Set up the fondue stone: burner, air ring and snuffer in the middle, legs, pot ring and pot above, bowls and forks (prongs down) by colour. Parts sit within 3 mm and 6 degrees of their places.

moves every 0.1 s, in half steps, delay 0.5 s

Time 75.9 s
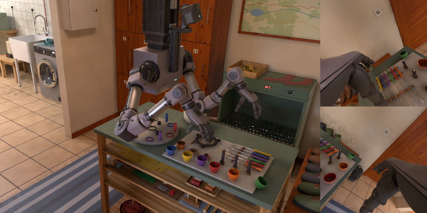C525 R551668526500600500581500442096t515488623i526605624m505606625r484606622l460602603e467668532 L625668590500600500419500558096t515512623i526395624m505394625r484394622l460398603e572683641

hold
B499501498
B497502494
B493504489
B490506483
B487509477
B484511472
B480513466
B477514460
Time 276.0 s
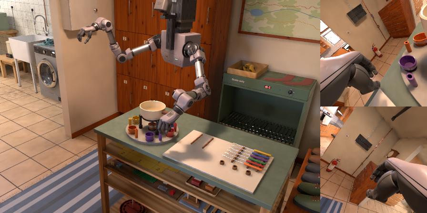C525 R359616775464589472438455436030t515525625i522569625m505570625r489540566l473538559e426655816 L523709599488599493586514550018t515470624i522437626m505436625r489460566l473462559e589675683

B509552561
B508544552
B507534540
B505521525
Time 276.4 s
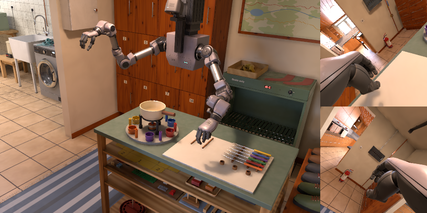C525 R383616713471589465453455424030t515525625i522569625m505570625r489540566l473538559e441655766 L581708575490599490573514567018t515470624i522437626m505436625r489460566l473462559e628675672

B502509510
hold
hold
hold
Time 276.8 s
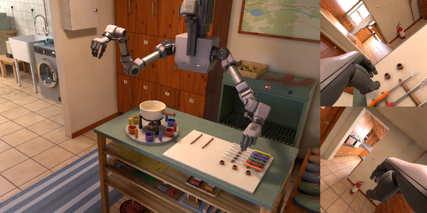C525 R413616667477589461467455417030t515525625i522569625m505570625r489540566l473538559e458655732 L632708566491599489561514578018t515470624i522437626m505436625r489460566l473462559e659675670

hold
hold
hold
L500516500
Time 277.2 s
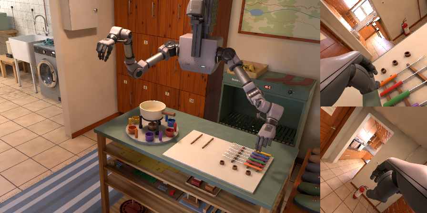C525 R418616660478589460469455416030t515525625i522569625m505570625r489540566l473538559e460655729 L640709566492599489558514580018t515470624i522437626m505436625r489460566l473462559e662675670

L499536503
L498554504
L499562503
L499558503
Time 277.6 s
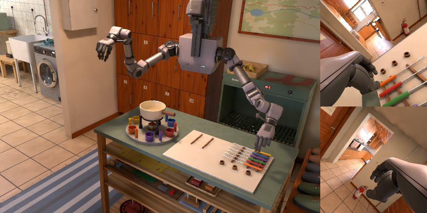C525 R418616660478589460469455416030t515525625i522569625m505570625r489540566l473538559e460655729 L640709566492599489558514580018t515470624i522437626m505436625r489460566l473462559e662675670

L501544502500498500500
L501528502
L500512500
hold
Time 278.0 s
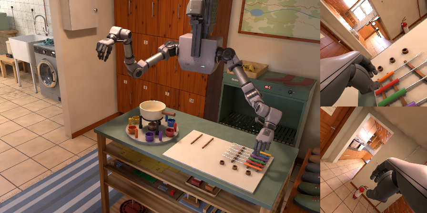C525 R418616660478589460469455416030t515525625i522569625m505570625r489540566l473538559e460655729 L640719566492599489558514580018t515470624i522437626m505436625r489460566l473462559e660678671

hold
hold
hold
hold
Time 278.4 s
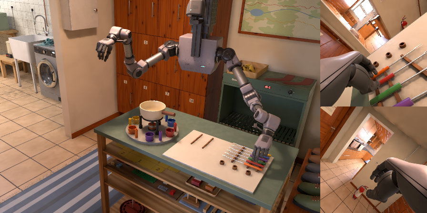C525 R418616660478589460469455416030t515525625i522569625m505570625r489540566l473538559e460655729 L640726566492599489557514581018t515470624i522437626m505436625r489460566l473462559e658679671

L498500501
L498498501
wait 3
L500516500
L502532499
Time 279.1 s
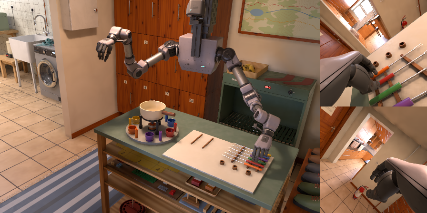C525 R418616660478589460469455416030t515525625i522569625m505570625r489540566l473538559e460655729 L640726566492599489558514581018t515470624i522437626m505436625r489460566l473462559e658679671

L500536500
L500530500t500498500i500503500m500502500
L500520500t500495500i499506500m500505500
L500508500
Lt500496500i499506500m500505500
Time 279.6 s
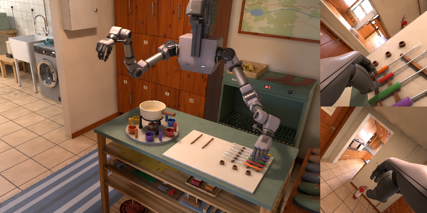C525 R418616660478589460469455416030t515525625i522569625m505570625r489540566l473538559e460655729 L640729566492599489558514581018t515470624i522437626m505436625r489460566l473462559e657680671

Lt500501500i500502500m500505500
Lt500497499i500503499m500501499
Lt501489497i500506498m500503498r500500498l500500499
Lt502483495i499508497m500505497r500500497l500500497
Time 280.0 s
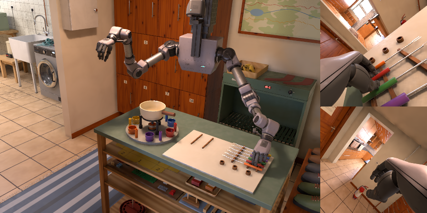C525 R418616660478589460469455416030t515525625i522569625m505570625r489540566l473538559e460655729 L640733566492599489558514581011t515467624i521441626m505440625r489460566l473462559e655680670

Lt502482494i499509497m500507497r500500497
L499496498t502482494i499510497m500508497r500500497l500500498
L498478501i499510496r500500497l500500498
L493458504497502499500i499511496r500500497l500500498
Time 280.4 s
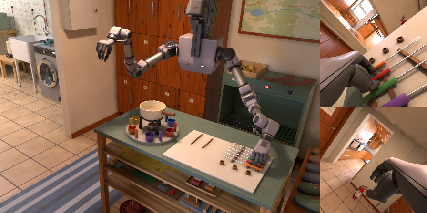C525 R418616660478589460469455416030t515525625i522569625m505570625r489540566l473538559e460655729 L640733566492599489558514581009t515467624i521443626m505442625r489460565l473462559e655680670

L476452523487512502500r500500497l500500498
L453454545475522502500
L434458564466530503500i499510496r500499497l500499498
L423460572463534505500
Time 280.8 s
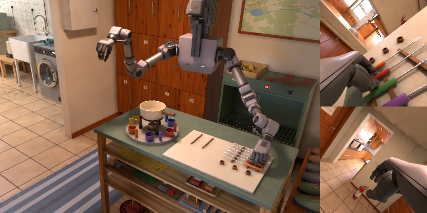C525 R418616660478589460469455416030t515525625i522569625m505570625r489540566l473538559e460655729 L640732566492599489557514581007t515465624i521443626m505443625r489460561l473462556e656680671

L421460573461536506500
L419458574460538505500r500499499l500499498
L421458573460538505500
L421460573458536506500
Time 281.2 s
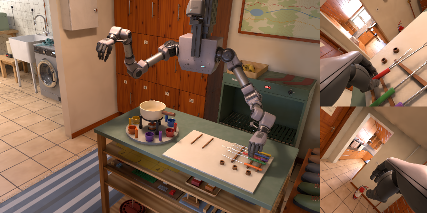C525 R418616660478589460469455416030t515525625i522569625m505570625r489540566l473538559e460655729 L631721574489596473568527568007t515465624i521443626m505443625r488460558l473462554e667684682

L423460572460536505500
L422460570460536505500
L423460569460536505500
L423462569460538505500
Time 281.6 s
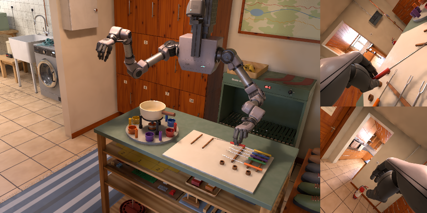C525 R418616660478589460469455416030t515525625i522569625m505570625r489540566l473538559e460655729 L613711589476584451582544537007t515465624i521443626m505443625r488458556l472460551e677684695

L422460567460538505500
L421458569460538505500
L421458569460538505500
L423460565460536505500
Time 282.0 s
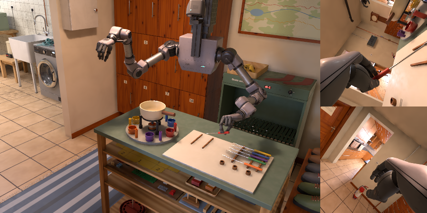C525 R418616660478589460469455416030t515525625i522569625m505570625r489540566l473538559e460655729 L595702604459566436585552499007t515465624i521443626m505443625r488458556l472460551e680685701

L421460566458536506500
L421460566460538505500
L421458566459538503500
L420458564459538503500
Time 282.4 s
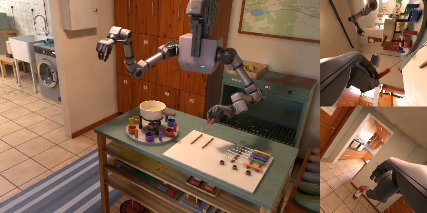C525 R418616660478589460469455416030t515525625i522569625m505570625r489540566l473538559e460655729 L578693619440545434579548461007t515465624i521443626m505443625r488458556l472460551e676688703

L420458564460536505500
L419458562460536505500
L424460559462536504500
L429464556463534502500
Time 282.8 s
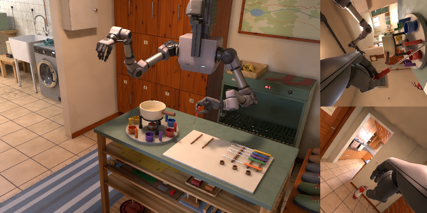C525 R418616660478589460469455416030t515525625i522569625m505570625r489540566l473538559e460655729 L560683634422523442563533429007t515465624i521443626m505443625r488458556l472460551e662698705

L448486541475524502500
L464504526484516501500
L483510514
L495508503497502499500
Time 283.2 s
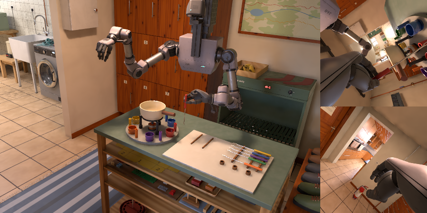C525 R418616660478589460469455416030t515525625i522569625m505570625r489540566l473538559e460655729 L543674649409506460540509409007t515465624i521443626m505443625r488458556l472460551e635706706

hold
hold
hold
L500500500
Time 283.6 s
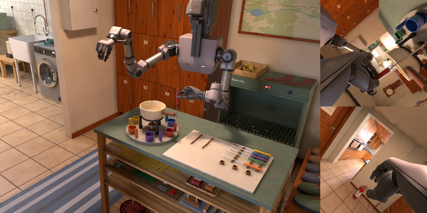C525 R418616660478589460469455416030t515525625i522569625m505570625r489540566l473538559e460655729 L534672655404500472528496404007t515465624i521443626m505443625r488458556l472460551e619707708

L498502504
L497504509
L495504510
L495506508
L498508504
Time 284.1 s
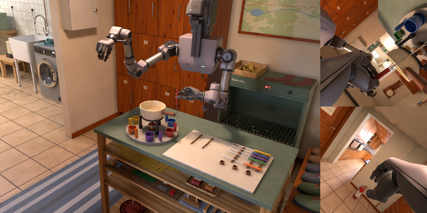C525 R418616660478589460469455416030t515525625i522569625m505570625r489540566l473538559e460655729 L534673655404500472528496404007t515465624i521443626m505443625r488458556l472460551e619707708

L501510502
L500510500
L500512500
L500512500
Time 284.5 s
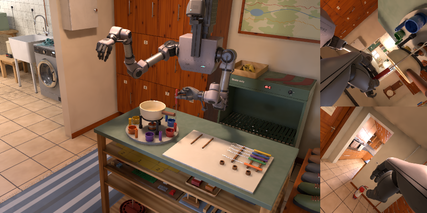C525 R418616660478589460469455416030t515525625i522569625m505570625r489540566l473538559e460655729 L533674657404500472528496404007t515465624i521443626m505443625r488458556l472460551e617707711

L500508500
hold
hold
hold
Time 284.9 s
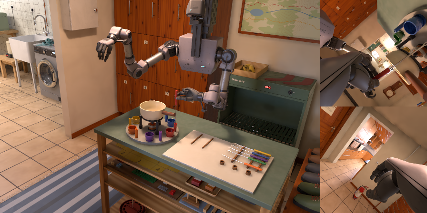C525 R418616660478589460469455416030t515525625i522569625m505570625r489540566l473538559e460655729 L533676657404500472528496404007t515465624i521443626m505443625r488458556l472460551e617707712

L504518495503500501500
L506536491507500503500
L506540491507500503500
L505534490504500502500
L505530490504500502500
